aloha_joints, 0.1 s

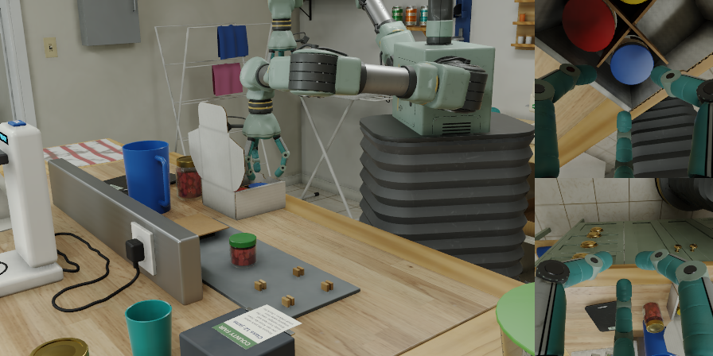R joints -13 137 16 109 -73 88 90, 392 -366 275, 0 0 -100, 0 100 0, 28, tips 0 -22 146, 19 11 146, -19 11 146. L joints 100 22 -100 100 -112 99 -27, 485 64 100, 0 0 -100, 29 -96 0, 62, tips 0 39 146, 34 -20 146, -34 -19 146. Torso joints 398. Base. Camera 555 1543 508, -5 -96 -28, -100 6 -3
[1.751, 0.385, -1.745, 1.742, -1.962, 1.731, -0.474, 0.44, 0.000, 0.039, 0.146, 0.034, -0.020, 0.146, -0.034, -0.019, 0.146, -0.229, 2.385, 0.273, 1.910, -1.273, 1.538, 1.563, 0.20, 0.000, -0.022, 0.146, 0.019, 0.011, 0.146, -0.019, 0.011, 0.146, 0.398, 0.000, 0.000, 0.000]

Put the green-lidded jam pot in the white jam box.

[1.790, 0.509, -1.737, 1.906, -1.953, 1.752, -0.444, 0.48, 0.000, 0.042, 0.146, 0.036, -0.020, 0.146, -0.036, -0.021, 0.146, -0.229, 2.385, 0.273, 1.910, -1.273, 1.538, 1.564, 0.20, 0.000, -0.022, 0.146, 0.019, 0.011, 0.146, -0.019, 0.011, 0.146, 0.398, 0.000, 0.000, 0.000]
